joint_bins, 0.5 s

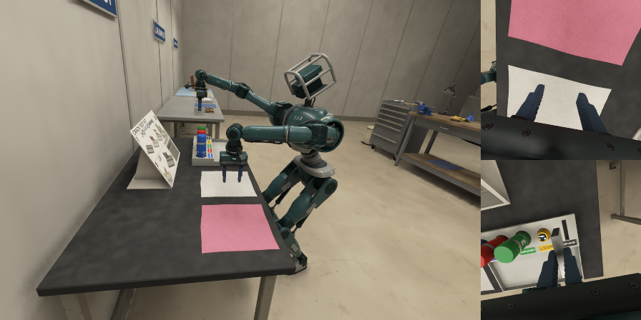R joints 120 41 -109 47 -74 105 -165, 559 -411 254, 2 0 -100, -17 -99 -1, 11. L joints 107 40 -111 76 -74 84 -68, 552 265 90, -1 0 -100, 98 -19 -1, 54. Torso joints 283. Base. Camera 847 1042 541, -36 -85 -40, -93 35 8

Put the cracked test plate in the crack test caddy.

110 150 128 165 123 102 144 0 128 128 128 128 128 128 128 124 128 128 128 128
